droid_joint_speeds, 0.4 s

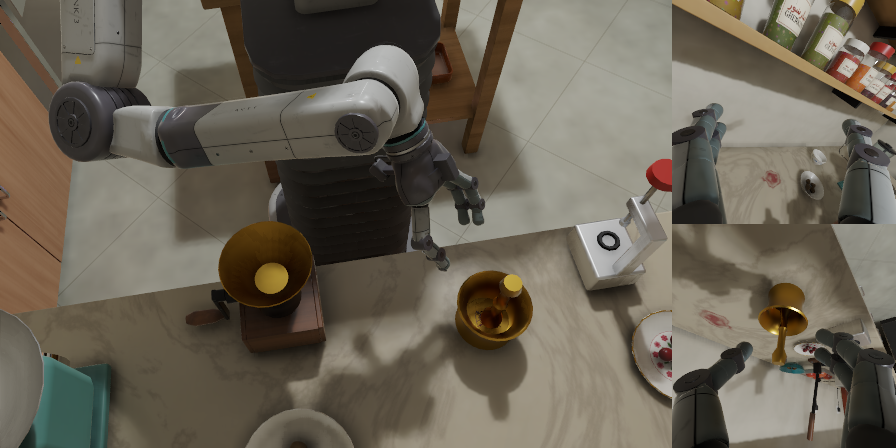R joints 43 20 -61 109 -150 78 108, 450 97 1033, 48 37 -80, -75 65 -14, 69, tips 0 -44 145, 12 42 147, -12 42 146. L joints 17 53 9 106 -93 40 -90, 609 355 1380, 89 -45 -7, -39 -83 41, 126, tips 0 75 145, 12 -74 147, -12 -74 147. Torso joints 398. Camera 759 -80 1685, -48 3 -88, 15 99 -5

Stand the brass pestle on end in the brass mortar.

[-0.02, 0.10, 0.03, 0.22, 0.03, 0.12, 0.06, 0.45, 0.000, 0.000, 0.000, 0.000, 0.000, 0.000, 0.000, 0.000, 0.000, 0.00, 0.00, 0.00, -0.01, 0.00, 0.00, -0.01, 0.00, 0.000, 0.000, 0.000, 0.000, 0.000, 0.000, 0.000, 0.000, 0.000, 0.000]
